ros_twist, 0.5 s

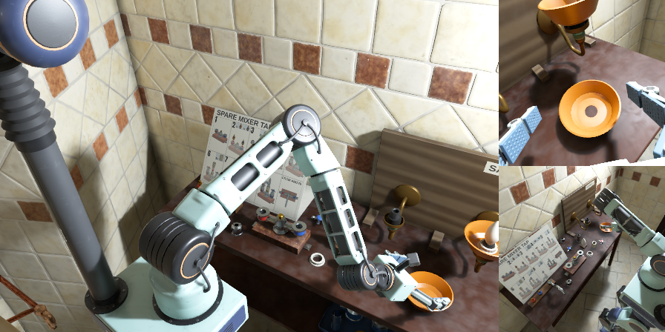R 505 -355 93, 74 -36 -57, -43 -90 0, 138. Camera -255 -458 991, 59 53 -61, 64 -77 -6

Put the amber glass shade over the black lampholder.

twist: {linear: {x: 0.027, y: -0.025, z: -0.074}, angular: {x: 0.00, y: 0.00, z: 0.00}}
gripper: {position: 0.138}
